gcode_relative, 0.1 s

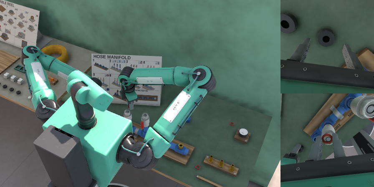R 378 5 210, 0 0 -100, -60 -80 0, 22. L 373 228 50, 0 1 -100, 50 -87 -1, 72. Base. Camera -547 -645 1443, 59 37 -71, 49 -87 -5

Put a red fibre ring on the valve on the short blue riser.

T1 G91 G1 X-2.2 Y1.7 Z-1.9 A0.0 B0.0 C0.0 S0.0
